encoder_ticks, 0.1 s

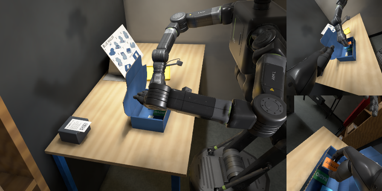R joints 78 19 -100 89 86 -40 -11, 429 72 927, -1 -1 -100, 18 98 -1, 30, tips 14 22 124, 24 68 125, 7 68 125, -10 43 56, -22 42 51. L joints 49 71 -39 88 118 -76 -61, 442 363 1070, 5 -17 -98, -34 92 -18, 30, tips 55 -104 74, 27 -143 97, 4 -154 102, -18 -145 97, -40 -123 86. Torso joints 383. Base. Camera 365 1069 1649, 13 -81 -57, -99 -9 -9
2941,2259,914,3061,3023,1587,1928,30,14,22,124,24,68,125,7,68,125,-10,43,56,-22,42,51,2604,2853,1599,3047,3386,1182,1353,30,55,-104,74,27,-143,97,4,-154,102,-18,-145,97,-40,-123,86,383,0,0,2048

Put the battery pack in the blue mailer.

2933,2183,905,2969,3024,1607,1938,16,15,35,121,23,62,124,6,62,123,-10,43,56,-21,41,51,2603,2854,1599,3048,3386,1183,1355,30,55,-104,75,27,-144,97,4,-153,102,-17,-144,98,-40,-122,86,383,0,0,2048
